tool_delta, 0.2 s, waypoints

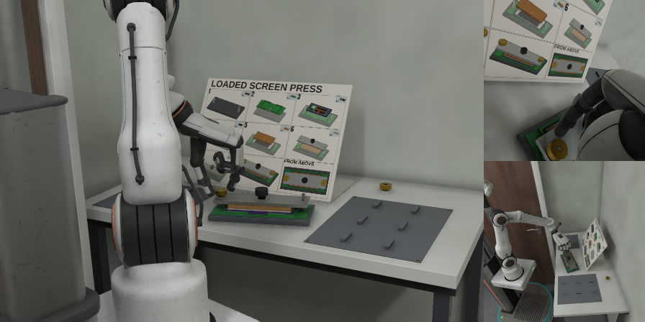R -63 452 1380, 6 100 2, 95 -6 29, 17, tips 16 39 177, 28 91 178, 10 63 98, -14 59 89, -30 58 79. Base. Camera 519, -1 27 96, 100 3 0

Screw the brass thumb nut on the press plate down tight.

R500500500500500500487t484510500i514491500m500500500r500500500l500500500 B500500500
